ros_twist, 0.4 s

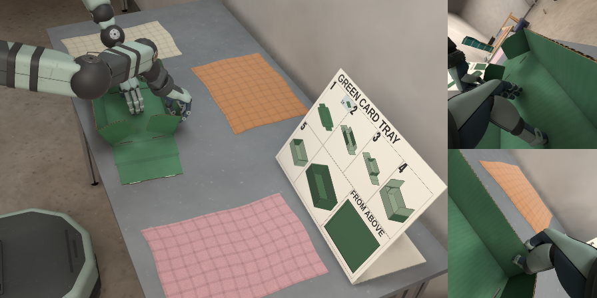R 573 -95 47, -11 -1 -99, 99 9 -11, 0, tips 13 32 104, 17 42 105, 2 41 104, -11 40 102. L 457 42 13, 3 -4 -100, -17 98 -4, 81, tips 13 11 102, 18 -89 104, 3 -89 106, -11 -90 102. Base. Camera 317 -1219 982, 25 69 -68, 95 -32 2

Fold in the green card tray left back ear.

right_twist: {linear: {x: -0.010, y: 0.002, z: -0.001}, angular: {x: -0.01, y: -0.01, z: 0.00}}
right_gripper: {position: 0.000}
right_thumb: {thumb_x: 0.000, thumb_y: 0.000, thumb_z: 0.000}
right_index: {index_x: 0.000, index_y: 0.000, index_z: 0.000}
right_middle: {middle_x: 0.000, middle_y: 0.000, middle_z: 0.000}
right_ring: {ring_x: 0.000, ring_y: 0.000, ring_z: 0.000}
left_twist: {linear: {x: 0.000, y: 0.000, z: 0.000}, angular: {x: 0.00, y: 0.00, z: 0.00}}
left_gripper: {position: 0.073}
left_thumb: {thumb_x: 0.000, thumb_y: 0.000, thumb_z: 0.000}
left_index: {index_x: 0.000, index_y: 0.000, index_z: 0.000}
left_middle: {middle_x: 0.000, middle_y: -0.001, middle_z: -0.003}
left_ring: {ring_x: 0.000, ring_y: 0.000, ring_z: 0.000}
cmd_vel: {linear: {x: 0.000, y: 0.000}, angular: {z: 0.000}}
